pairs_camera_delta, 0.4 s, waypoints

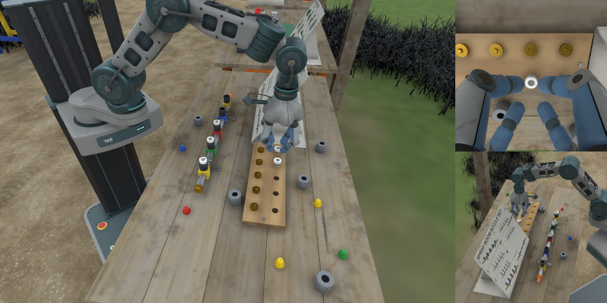R 148 -24 769, 0 76 65, 82 -38 43, 31, tips 0 -25 158, 25 0 157, 0 25 157, -25 0 157. Base. Camera 588, -2 -76 -65

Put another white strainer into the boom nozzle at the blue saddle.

position x=+7 y=+2 z=+0 rotation rx=-0.3 ry=+0.5 rz=-0.5 grip=-1 thumb thumb_x=+0 thumb_y=+0 thumb_z=-1 index index_x=+0 index_y=+0 index_z=+0 middle middle_x=+0 middle_y=+0 middle_z=+0 ring ring_x=+0 ring_y=+0 ring_z=+0 | base forward=+0 left=+0 turn_left=+0.0
